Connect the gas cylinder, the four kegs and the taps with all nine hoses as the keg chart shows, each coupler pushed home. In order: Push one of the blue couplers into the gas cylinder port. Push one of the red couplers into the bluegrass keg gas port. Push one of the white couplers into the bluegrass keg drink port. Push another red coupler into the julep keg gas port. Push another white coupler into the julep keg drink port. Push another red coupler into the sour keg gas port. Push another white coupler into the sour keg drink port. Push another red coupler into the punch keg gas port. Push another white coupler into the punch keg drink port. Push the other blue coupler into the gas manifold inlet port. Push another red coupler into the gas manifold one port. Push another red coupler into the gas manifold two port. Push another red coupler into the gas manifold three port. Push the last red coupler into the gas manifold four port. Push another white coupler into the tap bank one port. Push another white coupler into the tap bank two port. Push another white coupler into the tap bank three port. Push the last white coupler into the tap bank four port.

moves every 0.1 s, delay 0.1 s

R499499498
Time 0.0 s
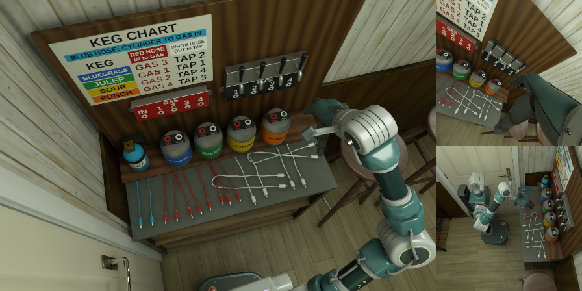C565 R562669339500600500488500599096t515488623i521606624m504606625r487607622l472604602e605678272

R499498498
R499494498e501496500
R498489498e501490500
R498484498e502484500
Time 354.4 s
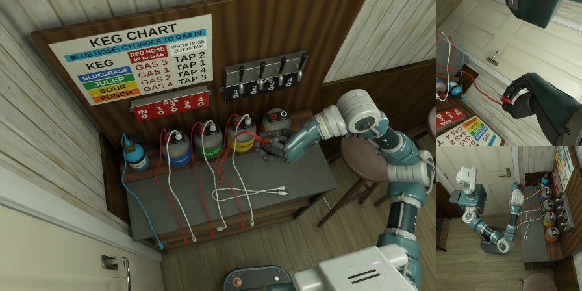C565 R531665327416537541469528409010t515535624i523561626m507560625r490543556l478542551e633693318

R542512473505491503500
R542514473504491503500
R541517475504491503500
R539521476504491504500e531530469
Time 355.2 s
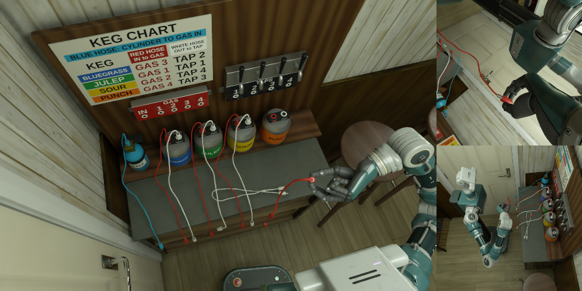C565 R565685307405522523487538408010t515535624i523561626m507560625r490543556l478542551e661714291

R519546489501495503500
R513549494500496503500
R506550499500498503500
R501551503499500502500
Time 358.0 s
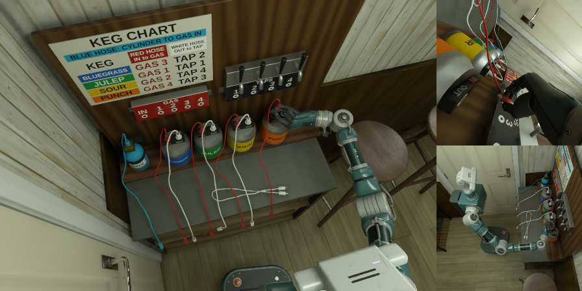C565 R559744403436507576424503436010t515535624i523561626m507560625r490543556l478542551e624742304

R498518502
R499506499500501500500
R499500498
hold
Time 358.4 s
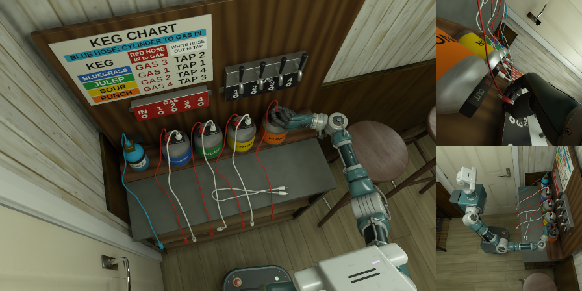C565 R558749404437507578422503437010t515535624i523561626m507560625r490543556l478542551e623743303

hold
hold
R500499499
R500498499
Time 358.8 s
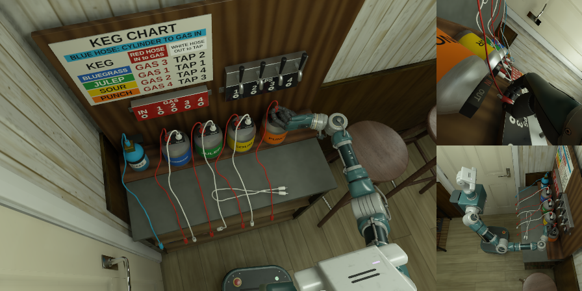C565 R559749404437507578422503437010t515535624i523561626m507560625r490543556l478542551e623743303

hold
hold
R499499499
hold
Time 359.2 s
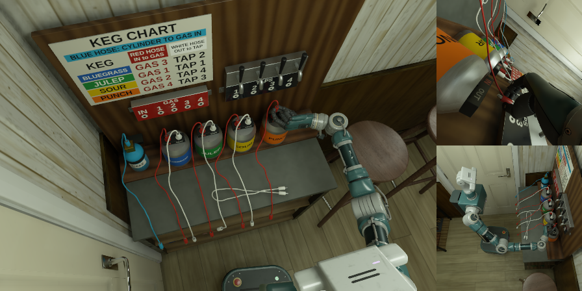C565 R559749404437507578422503437010t515535624i523561626m507560625r490543556l478542551e623743303

hold
hold
hold
hold
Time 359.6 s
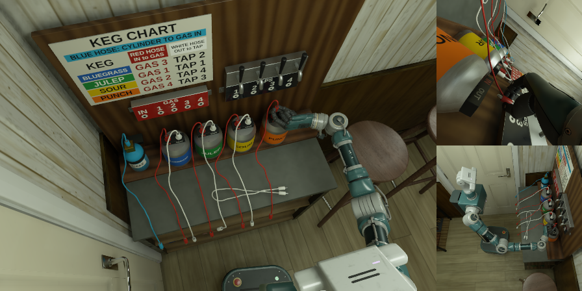C565 R559749404437507578422503437010t515535624i523561626m507560625r490543556l478542551e623742303

hold
hold
hold
hold
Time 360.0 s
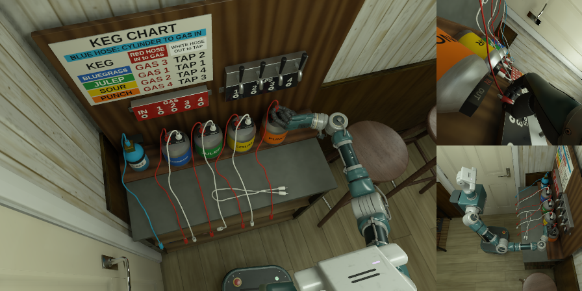C565 R559749404437507578422503437010t515535624i523561626m507560625r490543556l478542551e623743303

hold
hold
hold
hold
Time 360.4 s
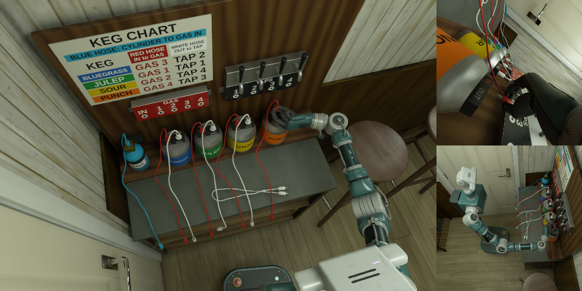C565 R559749404437507578422503437010t515535624i523561626m507560625r490543556l478542551e623743303

hold
hold
hold
hold
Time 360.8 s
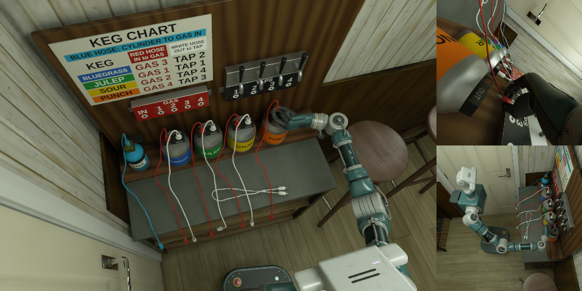C565 R559749404437507578422503437010t515535624i523561626m507560625r490543556l478542551e623743303

R499503498499500498500
R499506498498500497500
R499508498498500497500
R499508498498500498500
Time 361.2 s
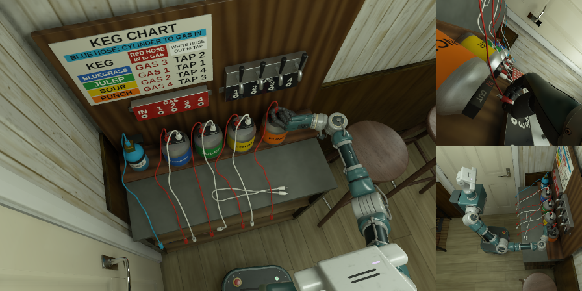C565 R559751404437511577423504437010t515535624i523561626m507560625r490543556l478542551e623742304

R499508498
R499508498499500499500
R499509498
R499509499499500500500
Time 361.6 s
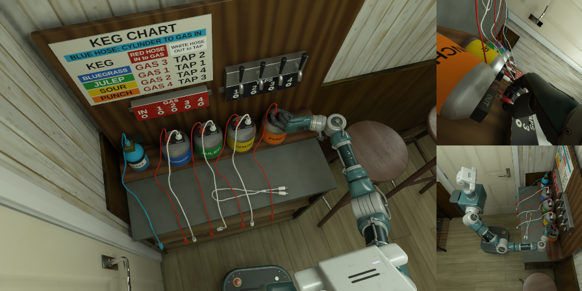C565 R559755404438513577423504437010t515535624i523561626m507560625r490543556l478542551e622743303

R499509499499500501500
R499508499499500502500
R499507498
hold
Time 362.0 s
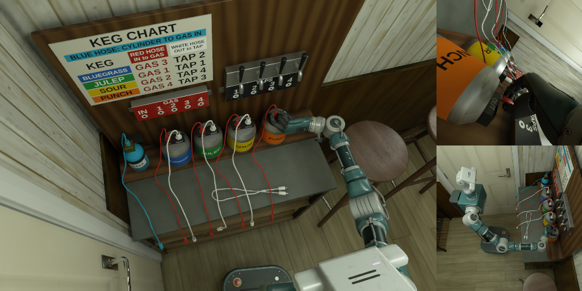C565 R559758404437512577423502437010t514535624i523560625m507560625r490543556l478542551e621743304

Rt505523491i499489496
hold
Rt504518494i499491497m499492497
Rt501506498i499497499m500497499
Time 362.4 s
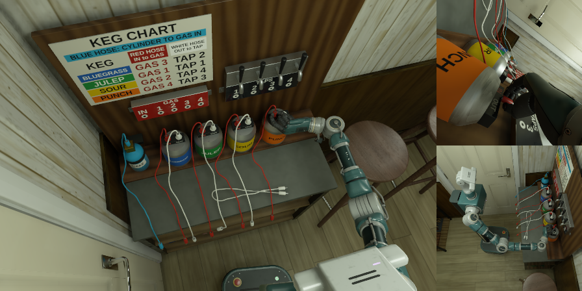C565 R559758404437512577423501437010t514535624i524560625m507560625r490543556l478542551e621743304

R500501499t500499500i499501500m500501500
Rt500499500i499502500m500501500
R500499499499500499500t500499500i500502500m500502500
R499495499493500498500t500498500i500502500m500502500e499496504
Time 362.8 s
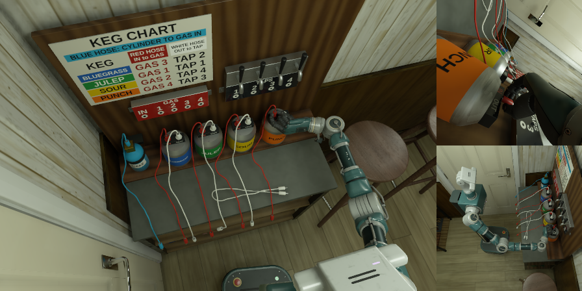C565 R559758404437513577423501437015t514533625i523563626m507562626r490543556l478542551e621743304

R499491500487499497500t500496500i500504500m500504500
R498489500483498496500i500503500
R498489500482497496500t501497500i500501500m500501500r500499502l500499501
R498489501481497496500r500500504l501498505
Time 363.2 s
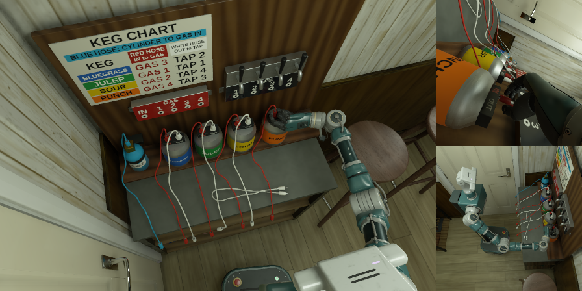C565 R558755404437532570424491436022t514529625i523566626m507566626r490543556l478542551e621738308

R498489501481497496500i501499500r500499504l500499504
R498489501481497496500r500497505l501498504
R498490501481497496500r500497504l501498503
R497490501481497495500r500499504l501499503
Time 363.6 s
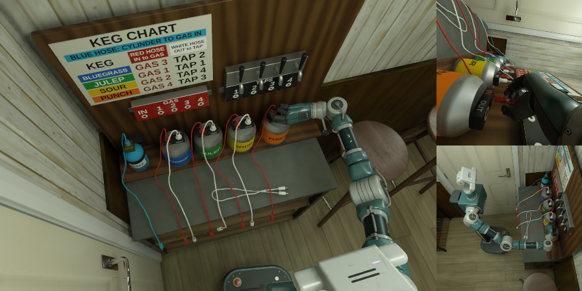C565 R558752405436552556426477437021t514529624i524565626m507565626r490540562l479539556e617727316

R497490501482498495500r500501503
R498493500489499497500r500500502
Rr500500502l500500502
hold
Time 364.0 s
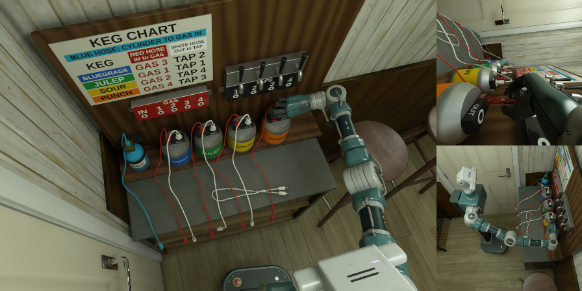C565 R558751406437564545426469440021t514529624i524565626m507565626r490540565l479539559e611718321

Rl500500501
R499499497
hold
R499499497t501505500i500494500m499494500
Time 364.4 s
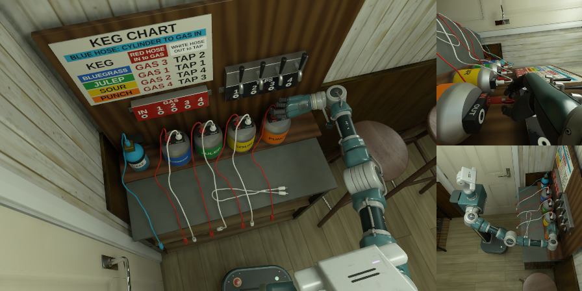C565 R558750405437563545426469440021t514529624i524565626m507565626r490540566l479539560e611719321

R500499496
Rt500505500i500494500m500494500
R500499495t500505500i500494500m500494500
Rt500505500i500494500m500494500
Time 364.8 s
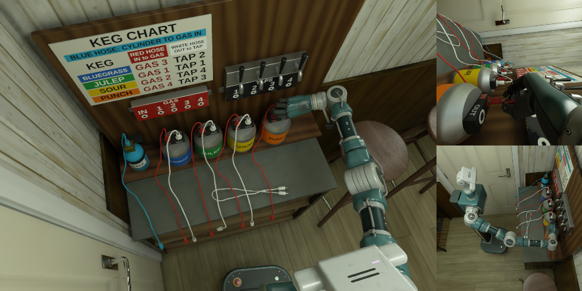C565 R558750405437563545426469440007t515535625i524557626m506557626r490540566l479539560e612720320

Rt500505500i500493500m500494500
R499499497t500501500i500493499m500493499
Ri499493499m500493499
R500501498t500500499m500492498
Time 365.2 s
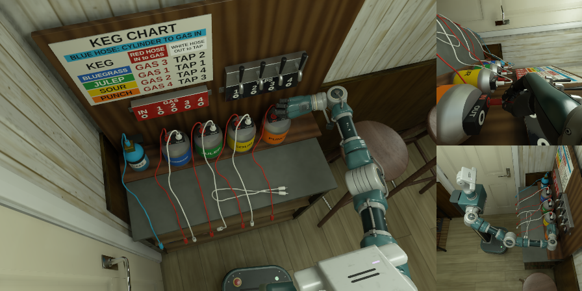C565 R558750404437563545426469440002t515534625i524550626m506553627r490540566l479539560e613720320

R501503498t501508498m500496498
R500505497t501514497i499497499m499495497r500500498l500501498
R500508497t501513497r500500497
R499511498m499496498l500500497
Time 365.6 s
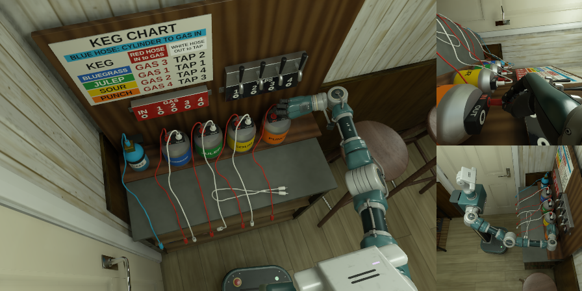C565 R559751404437563546426469440000t514536625i524549625m506552626r490540564l479540558e613720320

R499513498t502512497r500500497l500500498
R499514498
R500516499
R500514499
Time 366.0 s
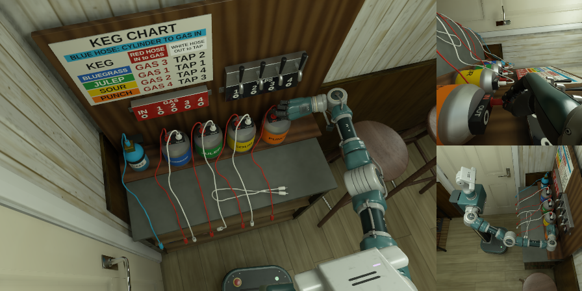C565 R559752404436562546427469440000t514537625i524550626m506553626r490540562l478540556e611719320

R500515499
hold
R499511499
R499508499
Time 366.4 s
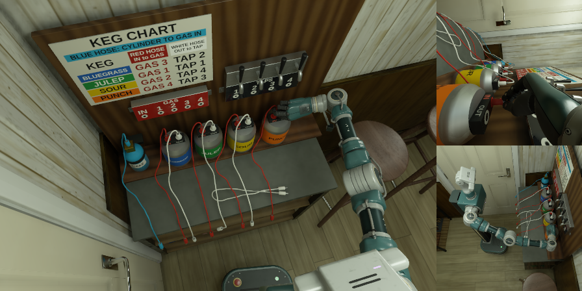C565 R559752404436562546427469440000t514537625i524550626m506553626r490540562l478540556e610719321

R499504499
R499502498
R499502498499500499500
R499503498
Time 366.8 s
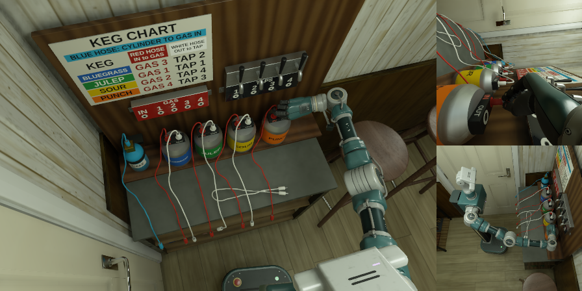C565 R559752404437563545426469440000t514537625i524550626m506553626r490540562l478540556e612720320

Ri498495498m500493497r500501499
hold
R499503498t501508497i499497499m500495498
R499502499t501501498i500505500m500503499r500500502l501500501
R499501499t501492499i501512500m500512499l500500502
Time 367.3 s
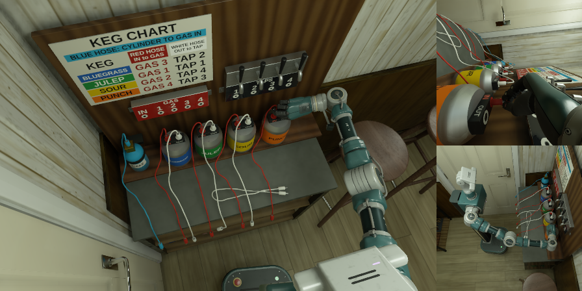C565 R559752404437563545426469440000t514537625i524550626m506553626r490541561l478540556e611719320

R499500499t501489499i500511499m500514499
R501499495t500489500i499514499m500512499r499500502l500500502
R506497489t500494500i499509500m500506500
R515498480t500498500m500501500r500500502
